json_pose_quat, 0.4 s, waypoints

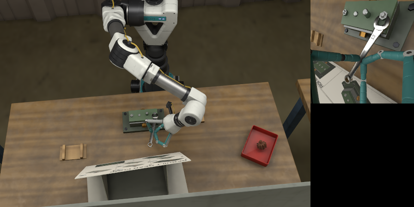R 614 3 44, -7 -61 -79, 11 78 -61, 4, tips 0 -11 167, 3 5 164, -5 7 163. Base. Camera 1315 82 1423, -53 -4 -85, -5 100 -2
{"arm": {"position": [0.614, 0.003, 0.044], "rotation": [0.017, -0.064, -0.944, 0.324], "gripper": 0.004, "thumb": [0.000, -0.011, 0.167], "index": [0.003, 0.005, 0.164], "middle": [-0.005, 0.007, 0.163]}, "base": [0.000, 0.000, 0.000]}

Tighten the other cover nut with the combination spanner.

{"arm": {"position": [0.622, 0.004, 0.044], "rotation": [0.017, -0.063, -0.944, 0.324], "gripper": 0.000, "thumb": [0.000, 0.003, 0.158], "index": [-0.007, -0.004, 0.157], "middle": [0.006, -0.003, 0.157]}, "base": [0.000, -0.001, 0.000]}
